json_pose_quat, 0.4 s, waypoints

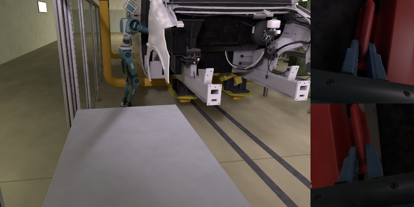R 719 -11 267, 64 7 -77, -8 -98 -16, 14. L 746 291 261, 61 -18 -77, -9 -98 16, 14. Base. Camera -933 -3727 518, 33 89 -32, 94 -34 0
{"right": {"position": [0.719, -0.011, 0.267], "rotation": [0.060, -0.938, 0.066, -0.334], "gripper": 0.014}, "left": {"position": [0.746, 0.291, 0.261], "rotation": [0.089, 0.941, -0.017, 0.326], "gripper": 0.014}, "base": [0.000, 0.000, 0.000]}

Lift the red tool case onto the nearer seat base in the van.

{"right": {"position": [0.714, -0.009, 0.259], "rotation": [0.067, -0.938, 0.068, -0.334], "gripper": 0.000}, "left": {"position": [0.746, 0.289, 0.260], "rotation": [0.088, 0.939, -0.019, 0.333], "gripper": 0.000}}
